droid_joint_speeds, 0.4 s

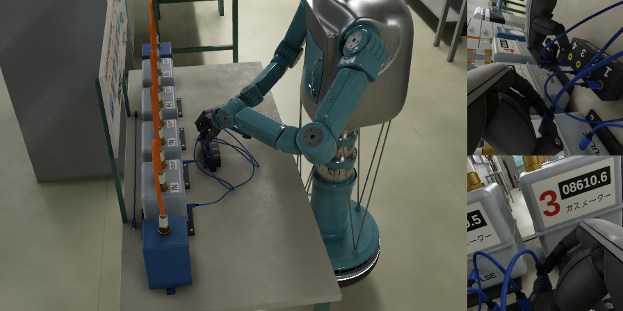R joints 19 15 -54 90 -36 -39 132, 500 13 80, 44 73 -52, 86 -50 3, 2, tips 18 34 107, 18 57 108, 7 45 62. L joints 49 43 -61 102 62 -42 -53, 520 127 146, 54 0 -84, 0 100 0, 2, tips 18 -34 106, 19 -57 108, 6 -46 62. Torso joints 338. Base. Camera 590 1507 1204, -10 -77 -63, -99 13 -1

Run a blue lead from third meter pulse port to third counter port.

[-0.03, -0.02, 0.03, -0.10, -0.09, 0.09, 0.07, 1.00, 0.000, 0.000, 0.000, 0.000, 0.000, 0.000, 0.000, 0.000, 0.000, 0.00, 0.00, 0.00, 0.00, 0.00, 0.00, 0.00, 0.99, 0.000, 0.000, 0.000, 0.000, 0.000, 0.000, 0.000, 0.000, 0.000, 0.000, 0.000, 0.000, 0.000]
